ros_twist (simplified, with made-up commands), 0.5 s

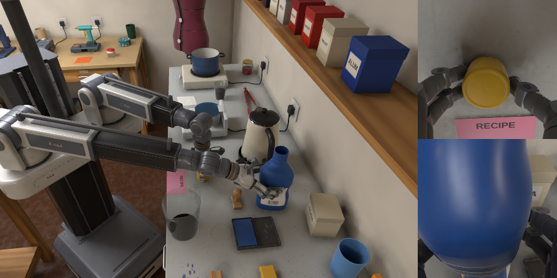R 804 296 108, 71 57 -41, 63 -78 1, 58, tips 0 -41 146, 12 36 147, -12 33 147. L 529 244 27, 0 0 -100, 63 -78 0, 41, tips 0 29 145, 12 -29 146, -12 -28 147. Camera 1040 -342 826, -50 60 -62, 78 63 -1

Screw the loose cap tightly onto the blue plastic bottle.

right_twist: {linear: {x: 0.000, y: 0.000, z: 0.000}, angular: {x: 0.00, y: 0.00, z: 0.00}}
right_gripper: {position: 0.038}
right_thumb: {thumb_x: 0.000, thumb_y: 0.053, thumb_z: -0.013}
right_index: {index_x: 0.000, index_y: -0.040, index_z: -0.009}
right_middle: {middle_x: 0.000, middle_y: -0.039, middle_z: -0.009}
left_twist: {linear: {x: 0.000, y: 0.000, z: 0.000}, angular: {x: 0.00, y: 0.00, z: 0.00}}
left_gripper: {position: 0.026}
left_thumb: {thumb_x: 0.000, thumb_y: 0.000, thumb_z: 0.000}
left_index: {index_x: 0.000, index_y: 0.000, index_z: 0.000}
left_middle: {middle_x: 0.000, middle_y: 0.000, middle_z: 0.000}
